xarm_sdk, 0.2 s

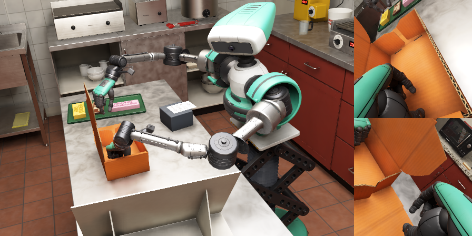R 612 -244 108, 6 8 -100, 84 53 9, 10, tips 15 29 124, 16 64 125, 6 44 74, -10 40 66, -22 39 59. L 605 59 18, 0 -1 -100, -17 98 -1, 18, tips 15 -23 124, 15 -69 126, 7 -43 74, -10 -40 66, -21 -39 60. Base. Camera 751 1282 842, -25 -85 -47, -95 32 -6
right.set_servo_cartesian([612.1, -244.2, 108.3, 174.7, -2.1, 122.3])
right.set_gripper_position(89)
right.move_thumb(15.0, 28.9, 124.2)
right.move_index(15.5, 64.4, 124.9)
right.move_middle(6.2, 43.5, 74.3)
right.move_ring(-9.6, 39.8, 65.8)
right.move_little(-21.6, 38.8, 59.2)
left.set_servo_cartesian([605.3, 58.7, 17.8, -179.6, 0.2, -170.0])
left.set_gripper_position(162)
left.move_thumb(15.4, -22.9, 124.4)
left.move_index(15.3, -69.4, 125.5)
left.move_middle(6.6, -43.1, 74.5)
left.move_ring(-9.8, -39.9, 65.7)
left.move_little(-21.4, -39.2, 59.6)
base.move(0.0, 0.0, 0.0)

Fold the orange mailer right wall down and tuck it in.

right.set_servo_cartesian([615.3, -255.0, 109.7, 177.3, -1.7, 113.2])
right.move_thumb(14.8, 28.9, 124.2)
right.move_index(15.4, 64.9, 125.0)
right.move_middle(6.2, 43.4, 74.3)
right.move_ring(-9.7, 40.0, 66.4)
right.move_little(-21.4, 38.8, 59.3)
left.set_servo_cartesian([605.5, 60.9, 12.3, -179.7, 0.0, -169.9])
left.set_gripper_position(243)
left.move_thumb(14.4, -17.0, 125.3)
left.move_index(14.6, -74.6, 126.2)
left.move_middle(6.6, -43.2, 74.6)
left.move_ring(-9.8, -40.0, 65.4)
left.move_little(-21.0, -39.3, 59.3)
base.move(-0.1, 0.0, 0.0)
